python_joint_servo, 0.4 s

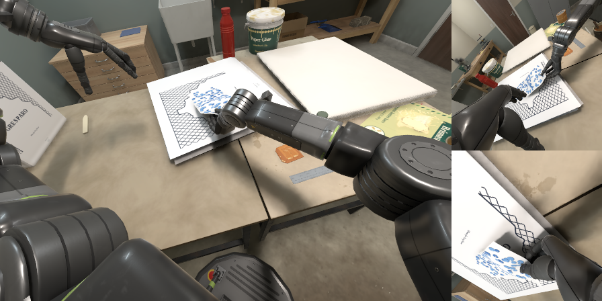R joints 96 -19 -94 62 -112 45 28, 529 350 851, 46 87 -16, -7 -14 -99, 0, tips 15 42 126, 22 55 126, 4 51 126, -12 49 122, -28 50 109. L joints 137 99 -82 95 105 -101 -22, 340 538 1035, 1 1 -100, -90 43 0, 96, tips 15 12 123, 21 -106 124, 4 -106 126, -13 -107 122, -28 -104 102. Torso joints 166. Camera 156 48 1237, 48 38 -79, 51 -85 -10
right.servo_j([1.679, -0.337, -1.636, 1.074, -1.947, 0.787, 0.480])
right.gripper.move(0.000)
right.move_thumb(0.015, 0.042, 0.126)
right.move_index(0.022, 0.055, 0.126)
right.move_middle(0.004, 0.051, 0.126)
right.move_ring(-0.012, 0.049, 0.122)
right.move_little(-0.028, 0.050, 0.109)
left.servo_j([2.399, 1.722, -1.423, 1.651, 1.837, -1.766, -0.389])
left.gripper.move(0.096)
left.move_thumb(0.015, 0.012, 0.123)
left.move_index(0.021, -0.106, 0.124)
left.move_middle(0.004, -0.106, 0.126)
left.move_ring(-0.013, -0.107, 0.122)
left.move_little(-0.028, -0.104, 0.102)
torso.move(0.166)

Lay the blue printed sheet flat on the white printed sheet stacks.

right.gripper.move(0.020)
right.move_thumb(0.015, 0.030, 0.125)
right.move_index(0.021, 0.065, 0.125)
right.move_middle(0.004, 0.063, 0.125)
right.move_ring(-0.013, 0.064, 0.122)
right.move_little(-0.028, 0.066, 0.109)
left.move_thumb(0.016, 0.012, 0.123)
